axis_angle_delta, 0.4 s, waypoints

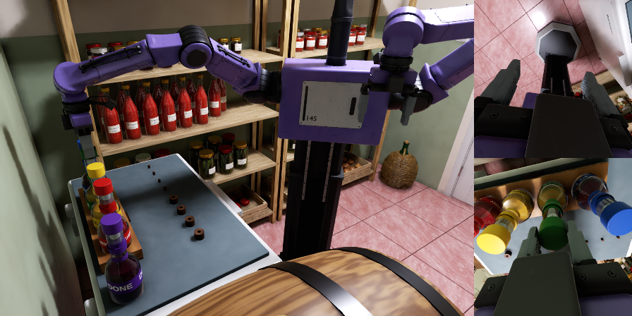R 391 -708 1109, 0 0 -100, -75 -66 0, 42. L 321 103 1239, 0 0 -100, 0 -100 0, 94. Base. Camera 1124 -124 1522, -87 -16 -47, -18 98 0

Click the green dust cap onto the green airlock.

right position: 0.1 0.1 -0.4; rotation: 0.28 0.19 -0.94 0.3; gripper: 2.0
left position: 0.0 0.0 0.0
base: 0.0 0.0 0.0
